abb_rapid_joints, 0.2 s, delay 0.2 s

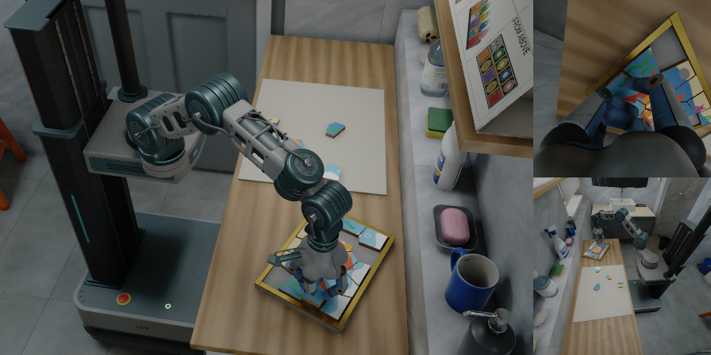R joints 62 -29 44 70 0 66 -104, 547 -409 66, 1 0 -100, 32 95 0, 0, tips 0 22 127, 23 0 160, 0 -18 94, -23 0 160. Torso joints 512. Base. Camera 536 -1071 1047, -11 70 -71, 99 17 2
MoveAbsJ [61.8,-28.9,43.6,70.0,-0.4,66.0,-103.9], vmax, fine, tool0;
g_MoveTo 0.0;
Set_thumb [0.0,22.5,127.0];
Set_index [23.0,0.0,159.7];
Set_middle [0.0,-18.1,94.2];
Set_ring [-22.6,0.0,159.8];
Set_torso [512.5];
Set_base [0.0,0.0,0.0];

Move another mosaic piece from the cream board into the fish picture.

MoveAbsJ [61.8,-28.9,44.7,70.5,-0.4,64.4,-103.9], vmax, fine, tool0;
Set_thumb [0.0,28.3,120.6];
Set_index [9.0,0.0,153.7];
Set_middle [0.0,-22.9,93.5];
Set_ring [-8.7,0.0,153.7];
